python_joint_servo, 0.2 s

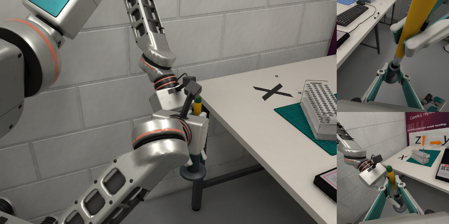R joints 77 -11 -36 75 -128 86 -57, 603 246 276, -5 93 -37, 100 5 -1, 14. L joints -12 136 11 129 -127 7 62, 601 252 157, 56 -45 -69, -62 -78 0, 28. Torso joints 174. Camera 786 -393 716, -31 78 -54, 93 37 1
right.servo_j([1.351, -0.186, -0.636, 1.314, -2.243, 1.497, -1.002])
right.gripper.move(0.014)
left.servo_j([-0.203, 2.379, 0.187, 2.249, -2.221, 0.121, 1.083])
left.gripper.move(0.028)
torso.move(0.174)

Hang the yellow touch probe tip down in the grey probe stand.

right.servo_j([1.334, -0.190, -0.631, 1.316, -2.256, 1.500, -1.014])
right.gripper.move(0.000)
left.servo_j([-0.198, 2.378, 0.186, 2.252, -2.221, 0.121, 1.083])
left.gripper.move(0.000)
